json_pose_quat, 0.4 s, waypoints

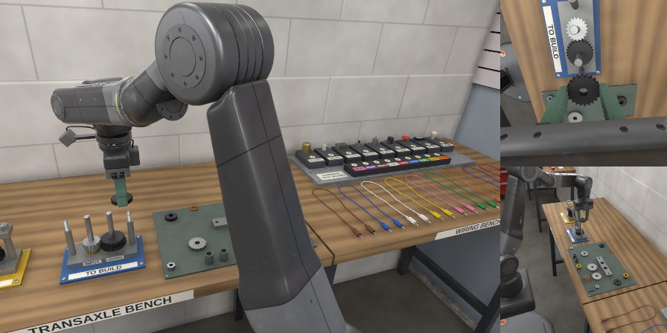R 555 217 152, 0 0 -100, 100 -3 0, 42. Base. Camera -138 215 564, 82 -36 -45, -38 -92 6
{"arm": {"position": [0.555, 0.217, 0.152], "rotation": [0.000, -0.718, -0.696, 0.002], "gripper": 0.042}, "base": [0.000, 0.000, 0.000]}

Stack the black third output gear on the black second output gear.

{"arm": {"position": [0.551, 0.250, 0.137], "rotation": [-0.001, -0.719, -0.695, -0.001], "gripper": 0.032}}
